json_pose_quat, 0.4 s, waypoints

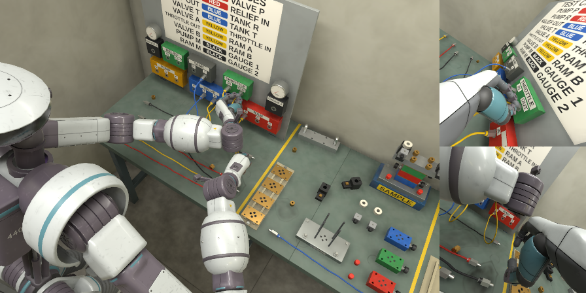R 576 -334 935, 35 1 -94, 94 3 35, 19, tips 24 31 134, 26 85 135, 9 55 92. L 834 -161 1020, 97 -5 -24, -2 -99 12, 0, tips 23 -60 147, 33 -66 152, 7 -59 148. Base. Camera -67 -651 2067, 50 32 -80, 56 -83 2
{"right": {"position": [0.576, -0.334, 0.935], "rotation": [0.124, 0.685, 0.707, 0.128], "gripper": 0.019, "thumb": [0.024, 0.031, 0.134], "index": [0.026, 0.085, 0.135], "middle": [0.009, 0.055, 0.092]}, "left": {"position": [0.834, -0.161, 1.020], "rotation": [0.052, 0.787, 0.030, 0.614], "gripper": 0.000, "thumb": [0.023, -0.060, 0.147], "index": [0.033, -0.066, 0.152], "middle": [0.007, -0.059, 0.148]}, "base": [0.000, 0.000, 0.000]}

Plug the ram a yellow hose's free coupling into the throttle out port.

{"right": {"position": [0.577, -0.334, 0.935], "thumb": [0.025, 0.030, 0.134], "middle": [0.009, 0.055, 0.093]}, "left": {"position": [0.819, -0.155, 1.034], "rotation": [0.050, 0.789, 0.034, 0.611], "gripper": 0.039, "thumb": [0.022, -0.032, 0.153], "index": [0.034, -0.090, 0.156], "middle": [0.010, -0.097, 0.156]}, "base": [0.000, 0.000, 0.001]}
